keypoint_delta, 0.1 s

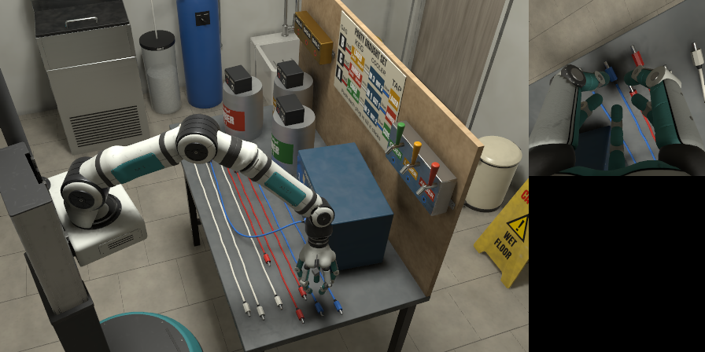R 159 1342 975, 1 96 -28, -47 25 85, 43, tips 0 -29 147, 28 -9 147, 18 24 147, -17 24 147, -28 -9 147. Base. Camera 1452, 0 68 74, 100 0 0

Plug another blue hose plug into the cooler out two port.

R512524469500514527510501544t500499500i500500500m500500500r500500500l499500500 B500500500
